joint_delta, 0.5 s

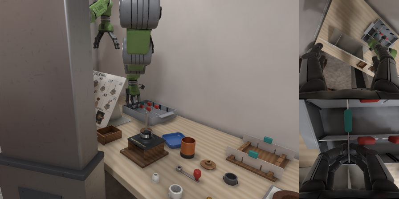R joints -20 40 15 29 147 102 -68, 616 -5 47, 0 -2 -100, -55 -83 2, 0, tips 18 -9 146, 18 8 147, -18 7 147, -18 -9 146. L joints 0 70 35 9 118 151 -152, 688 199 415, 0 0 -100, 0 -100 0, 126, tips 18 74 147, 18 -74 147, -18 -74 147, -18 74 147. Torso joints 822. Base. Camera -523 -378 475, 93 22 -30, 24 -97 2

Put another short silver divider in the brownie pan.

R509395651564422655434527t500488500i500514499m500515499r500487500 L500498505498499501499500 B500500500
